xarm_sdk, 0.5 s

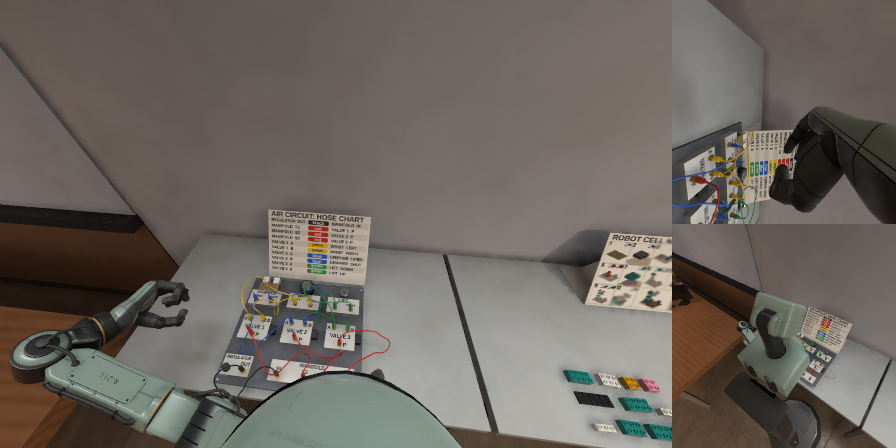R 403 433 268, 30 -75 -60, 94 34 4, 11, tips 23 35 129, 23 78 131, 7 52 90, -13 48 80. Base. Head 3 44. Camera 112 5 889, 72 4 -70, 5 -100 0
arm.set_servo_cartesian([402.9, 433.0, 268.1, 176.3, 53.4, 107.2])
arm.set_gripper_position(79)
arm.move_thumb(22.5, 35.3, 128.9)
arm.move_index(23.3, 77.8, 130.5)
arm.move_middle(7.4, 52.4, 90.0)
arm.move_ring(-13.3, 48.4, 79.6)
base.move(0.0, 0.0, 0.0)
head.move(3.0, 44.1)

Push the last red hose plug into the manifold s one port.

arm.set_servo_cartesian([403.4, 436.4, 267.7, 176.1, 53.0, 107.2])
arm.set_gripper_position(78)
arm.move_thumb(22.3, 34.5, 128.5)
arm.move_index(23.0, 77.9, 130.3)
arm.move_middle(7.8, 52.5, 90.1)
arm.move_ring(-13.3, 48.1, 79.6)
base.move(0.1, 0.0, 0.0)
